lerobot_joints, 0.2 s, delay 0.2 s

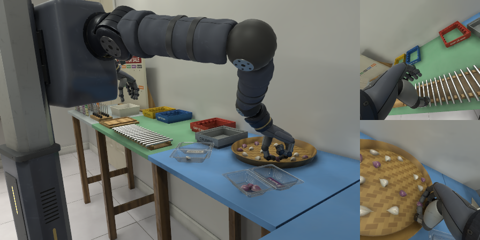R joints 37 82 -73 110 26 -57 96, 439 -477 13, 0 0 -100, 77 -64 0, 2, tips 18 33 106, 18 58 108, 6 43 69, -10 40 61, -21 40 55. L joints 80 69 -88 142 45 -78 78, 420 220 185, 0 0 -100, -100 0 0, 60, tips 15 -10 124, 21 -84 125, 4 -84 125, -12 -85 122, -27 -87 109. Torso joints 698. Camera -387 -807 352, 73 65 -22, 66 -75 -5
{"right_j1.pos": 37.3, "right_j2.pos": 81.5, "right_j3.pos": -72.7, "right_j4.pos": 109.9, "right_j5.pos": 25.8, "right_j6.pos": -56.5, "right_j7.pos": 96.2, "right_grip.pos": 3, "right_thumb_x.pos": 17.7, "right_thumb_y.pos": 33.3, "right_thumb_z.pos": 105.5, "right_index_x.pos": 18.4, "right_index_y.pos": 58.1, "right_index_z.pos": 108.0, "right_middle_x.pos": 6.1, "right_middle_y.pos": 43.4, "right_middle_z.pos": 68.8, "right_ring_x.pos": -9.7, "right_ring_y.pos": 39.7, "right_ring_z.pos": 61.0, "right_little_x.pos": -20.7, "right_little_y.pos": 39.7, "right_little_z.pos": 55.2, "left_j1.pos": 79.6, "left_j2.pos": 68.7, "left_j3.pos": -88.4, "left_j4.pos": 141.6, "left_j5.pos": 45.4, "left_j6.pos": -78.2, "left_j7.pos": 77.7, "left_grip.pos": 62, "left_thumb_x.pos": 15.1, "left_thumb_y.pos": -9.7, "left_thumb_z.pos": 124.3, "left_index_x.pos": 21.0, "left_index_y.pos": -84.4, "left_index_z.pos": 125.5, "left_middle_x.pos": 4.1, "left_middle_y.pos": -84.3, "left_middle_z.pos": 125.4, "left_ring_x.pos": -12.4, "left_ring_y.pos": -85.3, "left_ring_z.pos": 121.7, "left_little_x.pos": -27.5, "left_little_y.pos": -86.9, "left_little_z.pos": 108.8, "t1.pos": 698.2}

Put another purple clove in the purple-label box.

{"right_j1.pos": 35.3, "right_j2.pos": 95.3, "right_j3.pos": -73.5, "right_j4.pos": 120.2, "right_j5.pos": 25.4, "right_j6.pos": -45.7, "right_j7.pos": 91.5, "right_grip.pos": 1, "right_thumb_x.pos": 17.6, "right_thumb_y.pos": 37.4, "right_thumb_z.pos": 104.7, "right_index_x.pos": 19.5, "right_index_y.pos": 53.3, "right_index_z.pos": 105.6, "right_middle_x.pos": 6.2, "right_middle_y.pos": 43.3, "right_middle_z.pos": 64.8, "right_ring_x.pos": -9.7, "right_ring_y.pos": 40.8, "right_ring_z.pos": 58.2, "right_little_x.pos": -21.2, "right_little_y.pos": 41.2, "right_little_z.pos": 52.0, "left_j1.pos": 79.6, "left_j2.pos": 68.7, "left_j3.pos": -88.4, "left_j4.pos": 141.6, "left_j5.pos": 45.4, "left_j6.pos": -78.2, "left_j7.pos": 77.6, "left_grip.pos": 62, "left_thumb_x.pos": 15.2, "left_thumb_y.pos": -9.4, "left_thumb_z.pos": 124.3, "left_index_x.pos": 20.9, "left_index_y.pos": -84.6, "left_index_z.pos": 125.5, "left_middle_x.pos": 4.1, "left_middle_y.pos": -84.2, "left_middle_z.pos": 125.4, "left_ring_x.pos": -12.5, "left_ring_y.pos": -85.1, "left_ring_z.pos": 121.7, "left_little_x.pos": -27.5, "left_little_y.pos": -86.9, "left_little_z.pos": 108.8, "t1.pos": 698.3}
